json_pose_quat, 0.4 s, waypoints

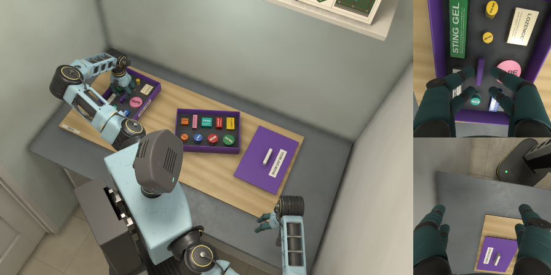R 382 -237 200, 0 0 -100, -69 72 0, 112, tips 19 -66 131, 19 66 131, -19 66 131, -19 -66 131. L 192 635 92, 0 0 -100, 63 -78 0, 23, tips 19 20 131, 19 -19 131, -19 -19 131, -19 19 131. Base. Camera -90 -475 1555, 28 43 -86, 86 -50 3
{"right": {"position": [0.382, -0.237, 0.200], "rotation": [0.002, 0.374, -0.927, 0.000], "gripper": 0.112, "thumb": [0.019, -0.066, 0.131], "index": [0.019, 0.066, 0.131], "middle": [-0.019, 0.066, 0.131], "ring": [-0.019, -0.066, 0.131]}, "left": {"position": [0.192, 0.635, 0.092], "rotation": [0.001, 0.943, 0.331, 0.001], "gripper": 0.023, "thumb": [0.019, 0.020, 0.131], "index": [0.019, -0.019, 0.131], "middle": [-0.019, -0.019, 0.131], "ring": [-0.019, 0.019, 0.131]}, "base": [0.000, 0.000, 0.000]}

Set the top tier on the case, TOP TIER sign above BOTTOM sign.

{"left": {"position": [0.190, 0.639, 0.080], "rotation": [0.001, 0.964, 0.265, 0.000], "gripper": 0.025, "thumb": [0.019, 0.021, 0.131], "index": [0.019, -0.021, 0.131], "middle": [-0.019, -0.021, 0.131], "ring": [-0.019, 0.021, 0.131]}}
